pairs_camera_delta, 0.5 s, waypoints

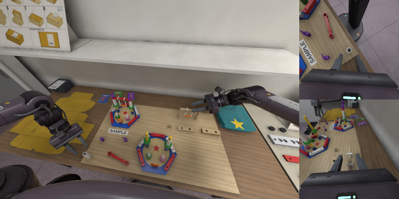R 276 48 621, -83 28 49, 16 -72 68, 42. L -347 244 499, 30 84 45, -72 51 -47, 40. Base. Camera 621, 0 -69 -73

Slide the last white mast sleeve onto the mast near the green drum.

R: position x=+0 y=+0 z=+0 rotation rx=+0.0 ry=-0.1 rz=+0.1 | L: position x=+10 y=+26 z=+14 rotation rx=+0.1 ry=-0.1 rz=+0.4 | base forward=+0 left=+0 turn_left=+0.0
